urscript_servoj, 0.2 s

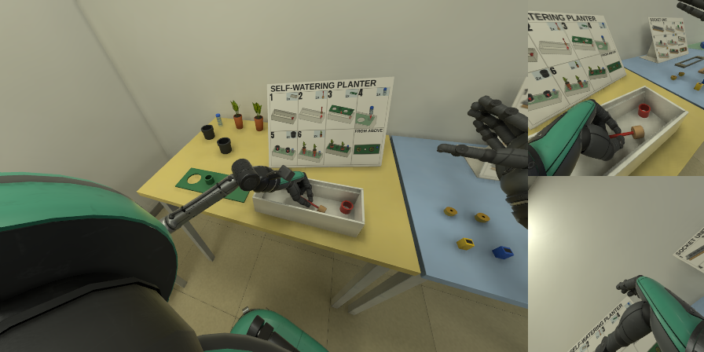R joints 39 53 -43 108 -117 -17 -109, 575 -101 285, 27 95 14, 86 -31 42, 96, tips 15 -12 123, 21 106 124, 4 106 125, -13 107 122, -28 104 102. L joints 4 41 -10 127 46 -57 41, 450 130 49, 2 -57 -82, -100 3 -4, 0, tips 16 -38 123, 16 -57 125, 7 -45 66, -10 -42 59, -21 -41 53. Torso joints 228. Base. Head 32 38. Camera 134 46 480, 56 42 -71, 53 -84 -8
servoj([0.6880, 0.9251, -0.7468, 1.8784, -2.0497, -0.2940, -1.9100]) # right
rq_move(0) # right
set_thumb([0.015, -0.012, 0.123]) # right
set_index([0.021, 0.106, 0.124]) # right
set_middle([0.004, 0.106, 0.125]) # right
set_ring([-0.013, 0.107, 0.122]) # right
set_little([-0.028, 0.104, 0.102]) # right
servoj([0.0638, 0.7182, -0.1816, 2.2247, 0.8078, -0.9950, 0.7185]) # left
rq_move(255) # left
set_thumb([0.016, -0.038, 0.123]) # left
set_index([0.016, -0.057, 0.125]) # left
set_middle([0.007, -0.045, 0.066]) # left
set_ring([-0.010, -0.042, 0.059]) # left
set_little([-0.021, -0.041, 0.053]) # left
set_torso([0.228])
set_base([0.000, 0.000, 0.0000])
set_head([0.5672, 0.6716])

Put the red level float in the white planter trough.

servoj([0.1093, 0.7413, -0.1479, 2.2742, 0.8428, -1.0689, 0.7576]) # left
set_thumb([0.016, -0.041, 0.122]) # left
set_index([0.017, -0.054, 0.124]) # left
set_middle([0.007, -0.045, 0.067]) # left
set_ring([-0.010, -0.042, 0.060]) # left
